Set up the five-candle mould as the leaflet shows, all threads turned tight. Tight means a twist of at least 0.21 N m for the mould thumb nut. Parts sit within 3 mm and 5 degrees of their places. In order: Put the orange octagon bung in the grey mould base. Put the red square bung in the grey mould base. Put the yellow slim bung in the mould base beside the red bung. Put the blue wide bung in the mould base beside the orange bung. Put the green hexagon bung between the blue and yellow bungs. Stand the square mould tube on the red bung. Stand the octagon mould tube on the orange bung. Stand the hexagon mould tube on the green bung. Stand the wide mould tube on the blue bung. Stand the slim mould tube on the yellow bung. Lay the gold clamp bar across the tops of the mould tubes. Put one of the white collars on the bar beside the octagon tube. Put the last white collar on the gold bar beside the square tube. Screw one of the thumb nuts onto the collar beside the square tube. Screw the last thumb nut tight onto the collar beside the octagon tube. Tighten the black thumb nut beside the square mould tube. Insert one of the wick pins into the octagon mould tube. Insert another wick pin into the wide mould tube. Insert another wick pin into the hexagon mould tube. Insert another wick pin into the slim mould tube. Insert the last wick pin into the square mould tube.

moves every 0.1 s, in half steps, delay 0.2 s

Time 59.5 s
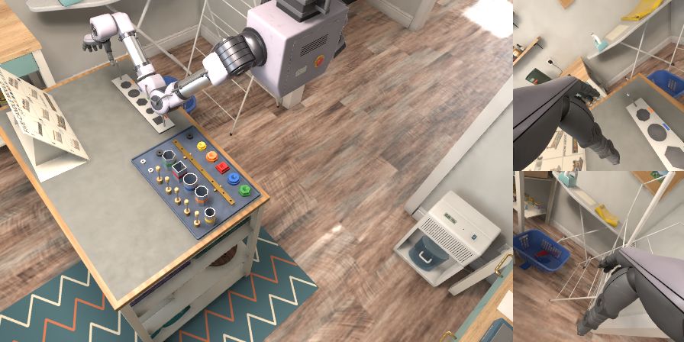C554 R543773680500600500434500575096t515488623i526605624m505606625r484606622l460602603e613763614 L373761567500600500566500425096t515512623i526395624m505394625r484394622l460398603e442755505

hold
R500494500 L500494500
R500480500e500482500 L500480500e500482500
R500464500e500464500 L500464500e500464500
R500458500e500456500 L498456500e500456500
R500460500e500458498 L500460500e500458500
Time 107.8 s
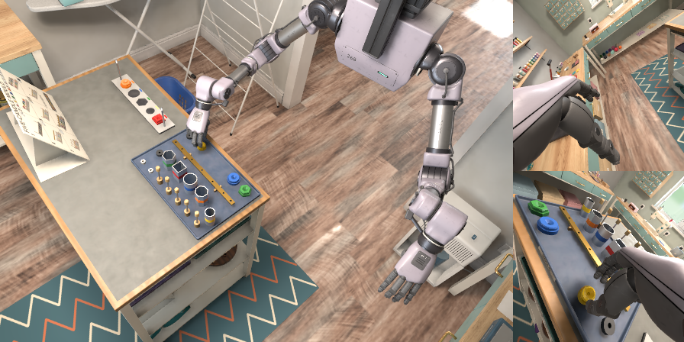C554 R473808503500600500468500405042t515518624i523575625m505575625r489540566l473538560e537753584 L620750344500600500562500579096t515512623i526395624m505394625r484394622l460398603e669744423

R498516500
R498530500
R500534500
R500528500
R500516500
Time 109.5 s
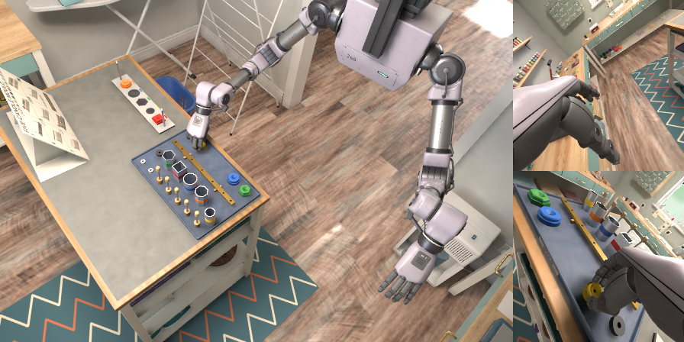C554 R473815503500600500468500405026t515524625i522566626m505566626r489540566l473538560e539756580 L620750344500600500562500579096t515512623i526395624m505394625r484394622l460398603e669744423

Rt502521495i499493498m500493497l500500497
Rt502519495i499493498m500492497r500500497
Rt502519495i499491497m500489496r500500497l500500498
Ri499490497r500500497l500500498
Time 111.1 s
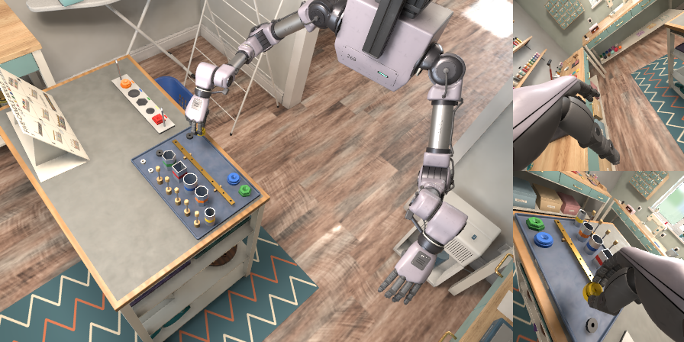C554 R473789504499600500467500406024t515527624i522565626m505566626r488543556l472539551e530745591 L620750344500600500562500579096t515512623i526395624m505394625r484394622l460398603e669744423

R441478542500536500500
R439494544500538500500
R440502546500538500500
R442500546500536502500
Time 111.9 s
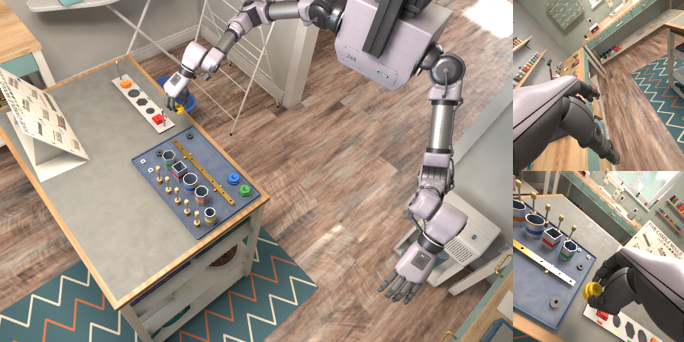C554 R449780522500600500425500434023t515527624i522565626m505566626r488543556l472540551e519724601 L620750344500600500562500579096t515512623i526395624m505394625r484394622l460398603e669744423

R441500544500536502500
R441502544502538500500
R439500544502538500500
R441500544500536502500
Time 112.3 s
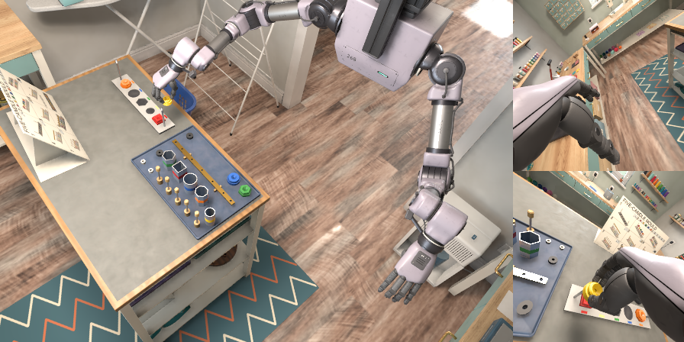C554 R435780532500600500409500458023t515527624i522565626m505566626r488543556l472540551e518725599 L620750344500600500562500579096t515512623i526395624m505394625r484394622l460398603e669744423

R440500546500538502500
R440502546502538500500
R439514542502536500500
R445532540502534502500
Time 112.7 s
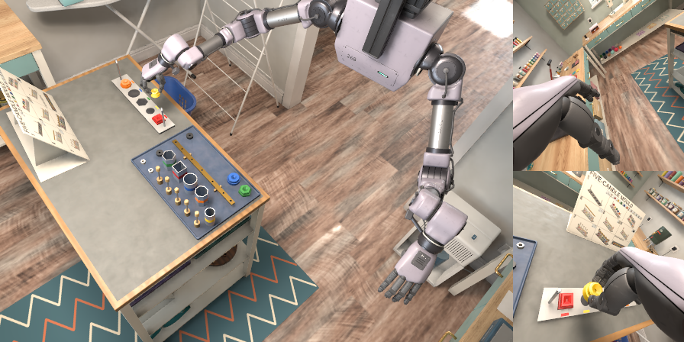C554 R422780542500600499401500486023t515527624i522565626m505566626r488543556l472540551e516730591 L620750344500600500562500579096t515512623i526395624m505394625r484394622l460398603e669744423

R467564525502522502500
R484594511502510502500t504524492m500484493
R498602500
R500594496
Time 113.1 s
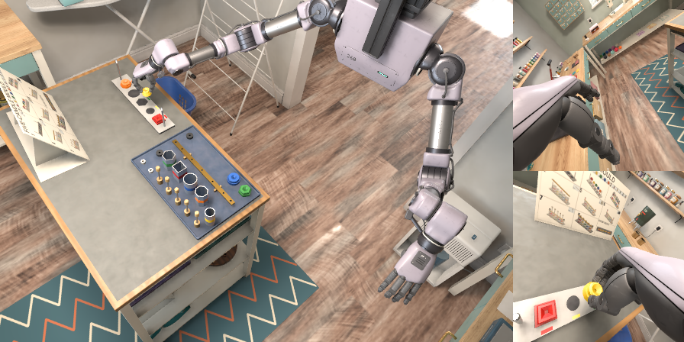C554 R412790550501600500400501506023t515527624i522565626m505566626r488543556l472540551e514736577 L620750344500600500562500579096t515512623i526395624m505394625r484394622l460398603e669744423

R500574498
R502548496
R502528498
R500516500
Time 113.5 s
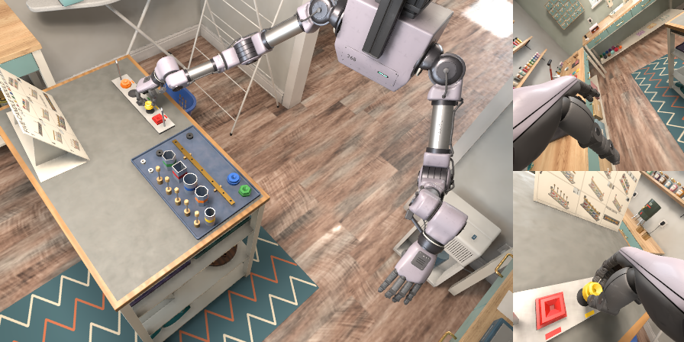C554 R412808550500600500400500507023t516527624i522565626m505566626r488543556l472540551e515741564 L620750344500600500562500579096t515512623i526395624m505394625r484394622l460398603e669744423

R498506500
hold
hold
hold
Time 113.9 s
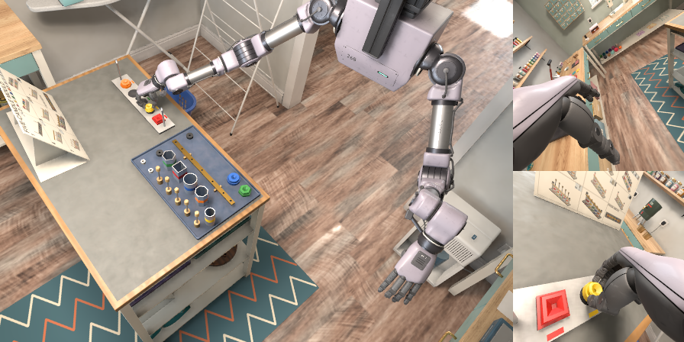C554 R412811549500600500400500506023t516527624i522565626m505566626r488543556l472540551e514741561 L620750344500600500562500579096t515512623i526395624m505394625r484394622l460398603e669744423

R502504500502500502500
R504506498506500504500
R504510498506500504500
R502510500504500504500t502524492m500485492
R500512502
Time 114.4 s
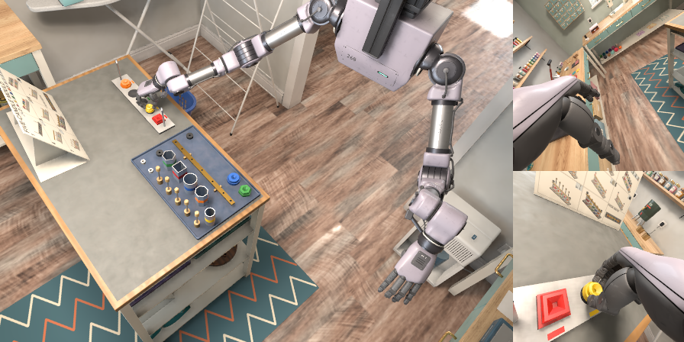C554 R412811549498600503400498506023t516527624i522565626m505566626r488543556l472540551e515742560 L620750344500600500562500579096t515512623i526395624m505394625r484394622l460398603e669744423

R500514500
R500512498
R502512500
R502512500
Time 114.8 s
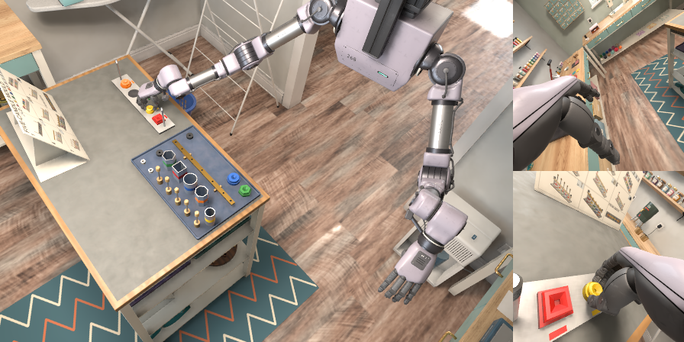C554 R412814549497600504400496506024t516527624i522564626m505566626r488543556l472540551e515742558 L620750344500600500562500579096t515512623i526395624m505394625r484394622l460398603e669744423

hold
Ri499490497m500486494
hold
Rt502520495i499493498m500490496
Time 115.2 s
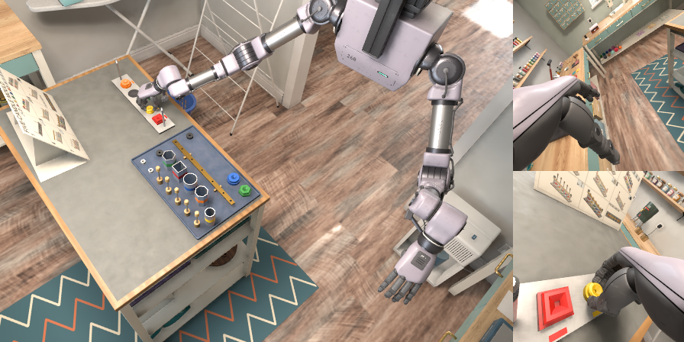C554 R412814549497600504400496506024t515525624i522563625m505565625r488543556l472540551e515742557 L620750344500600500562500579096t515512623i526395624m505394625r484394622l460398603e669744423

R504504500t501507499i500497500m500496499
R504500500t500499500i500501500m500501500
R504500500
Rt500499500i500500499m500501499
Rt500499500
Rt500496500i500501500m500503500
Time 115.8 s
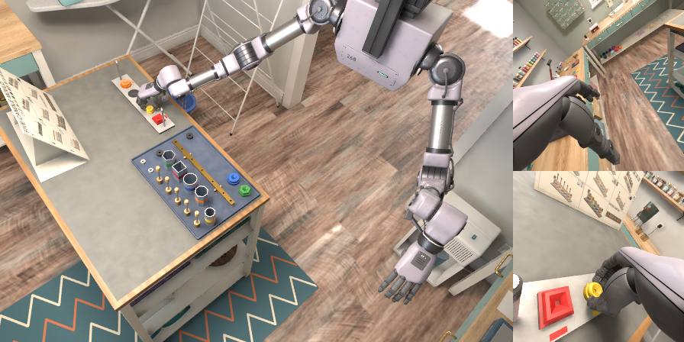C554 R412814549497600505400496506027t515524624i522566626m505567625r488543556l472540551e515742558 L620750344500600500562500579096t515512623i526395624m505394625r484394622l460398603e669744423

Rt500493500i501508500m500507500r500499503l500499502
Rt500495500i501510500r500497506l501498505
Rt500498500i501507500m500504500r500497507l501498505
R498492500i500501500r500499506l500499505
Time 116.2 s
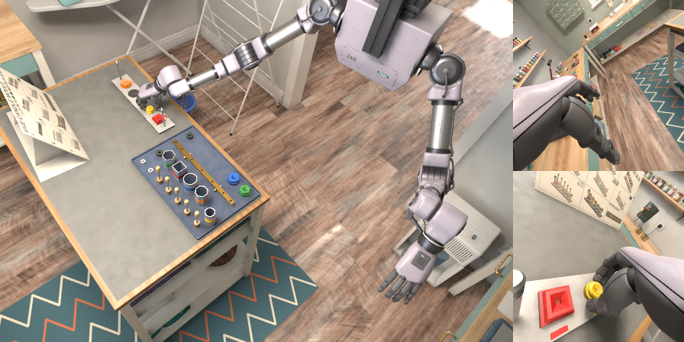C554 R413814549497600504400496506037t515519624i523571625m505572625r488542557l472539552e516743558 L620750344500600500562500579096t515512623i526395624m505394625r484394622l460398603e669744423

R498470500t500501500r500500504l500500504
R500444502r500500503l500500503
R500420502
R500404500
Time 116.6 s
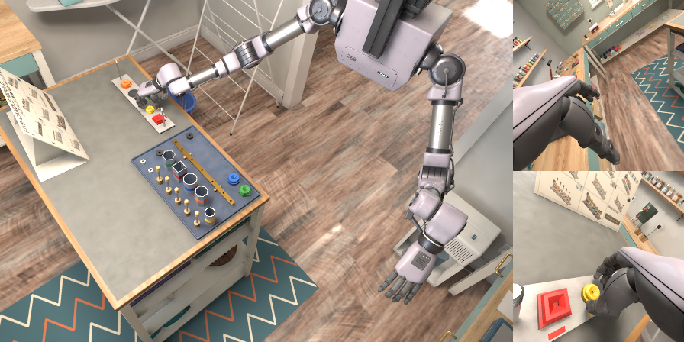C554 R412810549497600504400496506040t515519624i523574625m505574625r489540565l473538558e516743561 L620750344500600500562500579096t515512623i526395624m505394625r484394622l460398603e669744423

R504396494500498498500
R518408485500492498500
R541432463500480498500
R564464444500470496500t500497500i500503500m500503500
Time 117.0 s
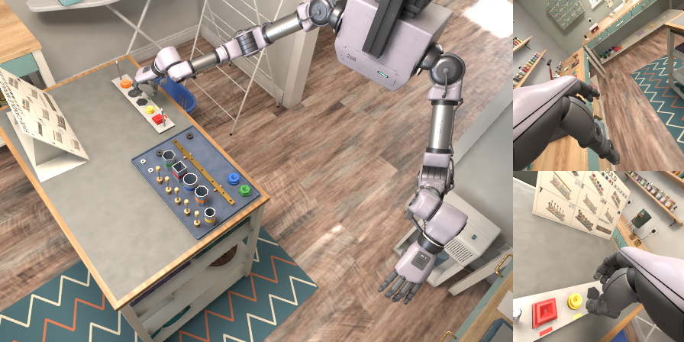C554 R413789548496600505400496505040t515519624i523574625m505574625r489540566l473538559e516739574 L620750344500600500562500579096t515512623i526395624m505394625r484394622l460398603e669744423

R574486435500464496500t500494500i501506500m500506500
R576498433498464496500t500492500i501508500m500508500
R576500431498464496500
R576502431498462496500
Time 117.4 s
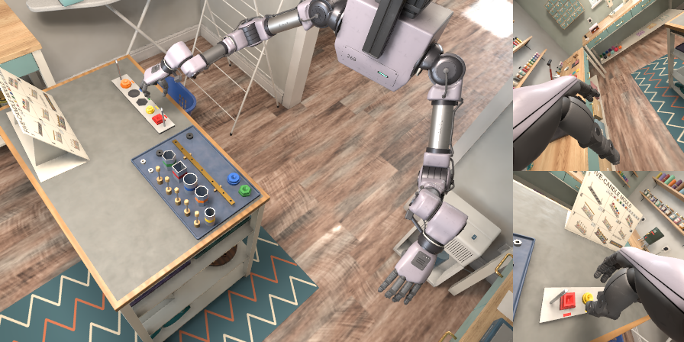C554 R427782537497600505402498483048t515515624i523579625m505579625r489540566l473538559e519736587 L620750344500600500562500579096t515512623i526395624m505394625r484394622l460398603e669744423

R576502431498462496500
R576502431498464498500
R576500431498464498500
R576500431500464496500
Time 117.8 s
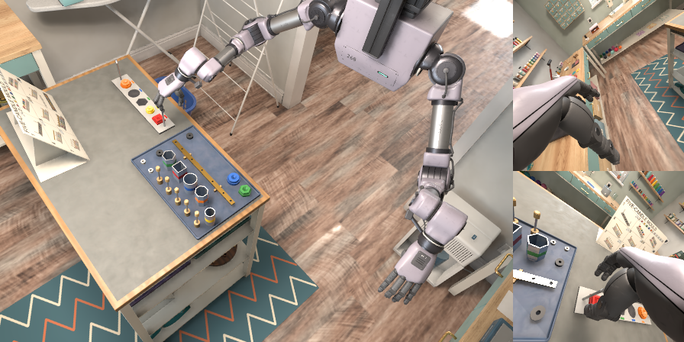C554 R444782522498600503410499456057t515511624i524583625m505583625r489540566l473538559e523738591 L620750344500600500562500579096t515512623i526395624m505394625r484394622l460398603e669744423

R574500433500464496500
R576500431498464498500
R574500431498464498500
R574500431500464498500
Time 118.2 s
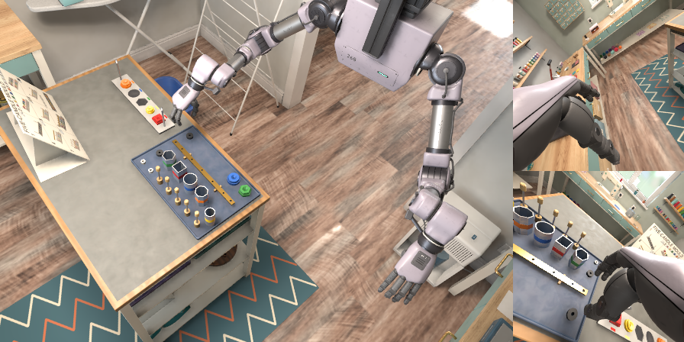C554 R461782506498600503425500433057t515511624i524583625m505583625r489540566l473538559e529746586 L620750344500600500562500579096t515512623i526395624m505394625r484394622l460398603e669744423

R574500433500464498500
R574500433498464498500
R574500433498464498500
R576500431500464496500
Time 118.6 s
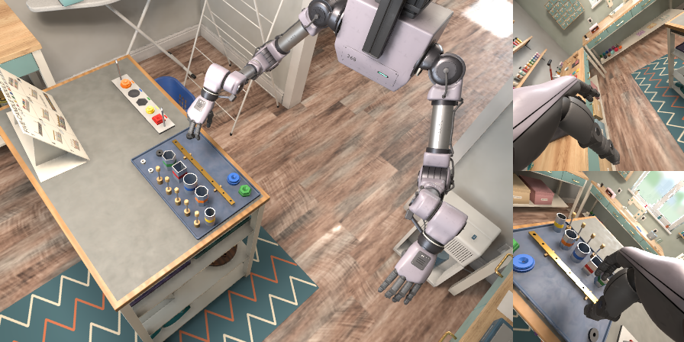C554 R477782492498600502446500416057t515511624i524583625m505583625r489540566l473538559e537756575 L620750344500600500562500579096t515512623i526395624m505394625r484394622l460398603e669744423

R574500433500464498500
R574500431498464498500
R576502433498466498500
R570514438500468498500
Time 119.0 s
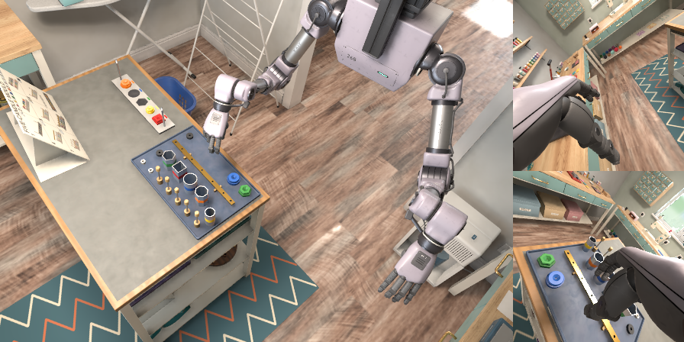C554 R494782477499600501472500404057t515511624i524583625m505583625r489540566l473538559e548764557 L620750344500600500562500579096t515512623i526395624m505394625r484394622l460398603e669744423

R551548456500476498500
R529578475500486500500
R512590492500494500500
R502582496
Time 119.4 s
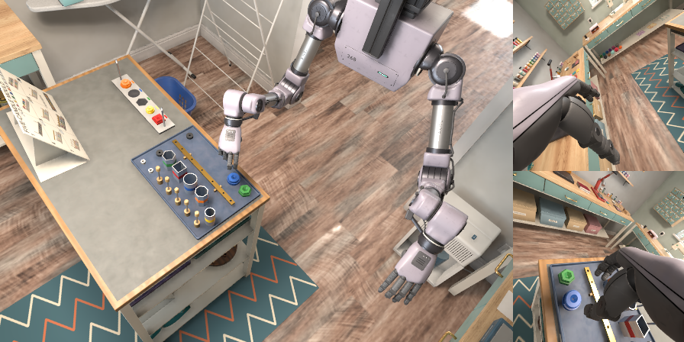C554 R507789465500600500493500400057t515511624i524583625m505583625r489540566l473538559e560767541 L620750344500600500562500579096t515512623i526395624m505394625r484394622l460398603e669744423

R498564500
R500540502
R500522502
R500512500
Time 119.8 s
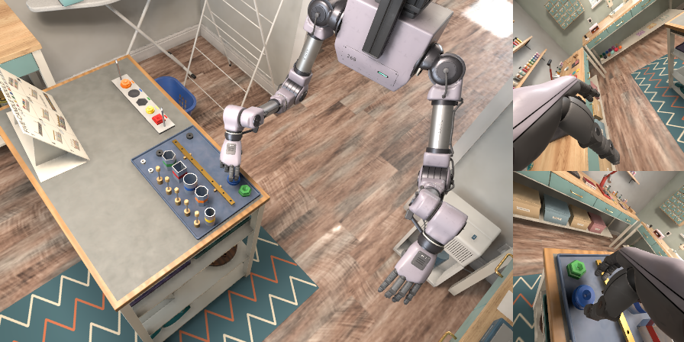C554 R508805464500600500494500400057t515511624i524583625m505583625r489540566l473538559e565768542 L620750344500600500562500579096t515512623i526395624m505394625r484394622l460398603e669744423

hold
R500500500
hold
hold
R498516500
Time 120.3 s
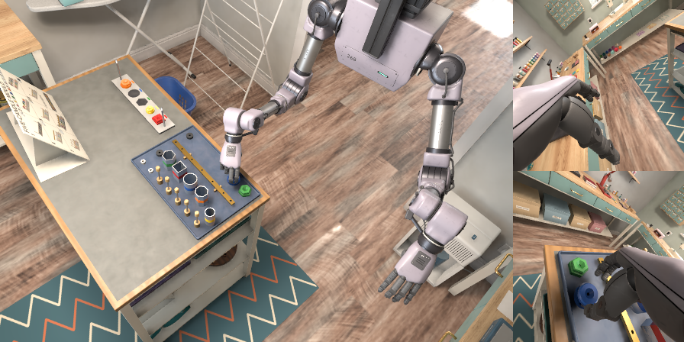C554 R508807464500600500494500400057t515511624i524583625m505583625r489540566l473538559e565768543 L620750344500600500562500579096t515512623i526395624m505394625r484394622l460398603e669744423

R498532500
R500536500
R500530500
R500518500
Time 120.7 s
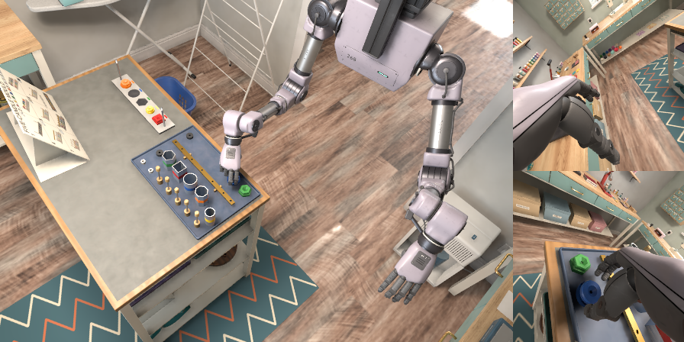C554 R508813464500600500494500400057t515511624i524583625m505583625r489540566l473538559e566768543 L620750344500600500562500579096t515512623i526395624m505394625r484394622l460398603e669744423

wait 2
Rt500503500i500498500m500499500
Rt500507500i500495500m500495500
hold
Rt500505500i500495500m500495500
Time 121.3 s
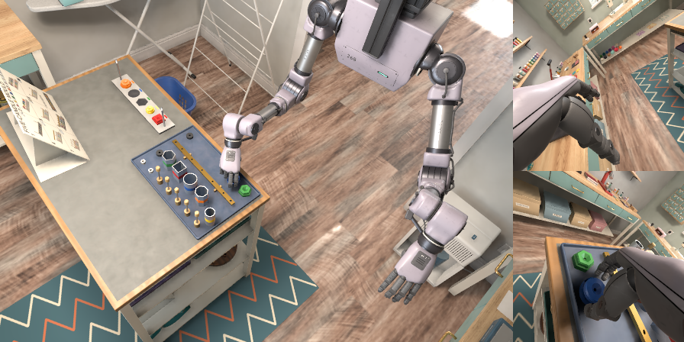C554 R508815464500600500494500400054t515513624i524582625m505582625r489540566l473538559e566768543 L620750344500600500562500579096t515512623i526395624m505394625r484394622l460398603e669744423

Rt500504500i500495500m500495500
Ri500495500m500495500
Rt500499500i500495500m500495500
Ri500499500m500500501
Rt501511498i500496499m500497499r500500499l500500499
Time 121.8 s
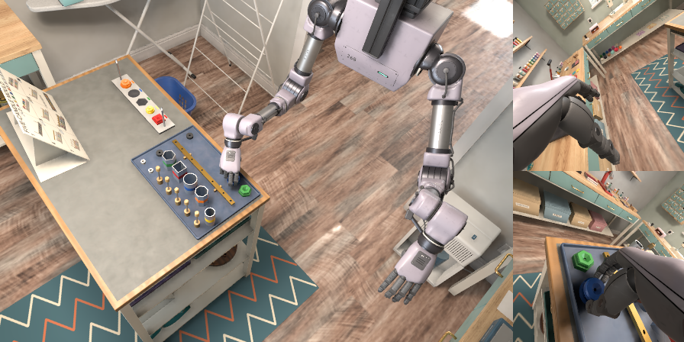C554 R508815464500600500494500400042t515518624i523575625m505575625r489540566l473538559e566768543 L620750344500600500562500579096t515512623i526395624m505394625r484394622l460398603e669744423

Rt502522496i499493499m500493498r500500497l500500498
Rt502528493i499488497m500489496l500500497
Rt502526494m500488496r500500497
Rt502526493i499486497m500485495r500500497l500500498
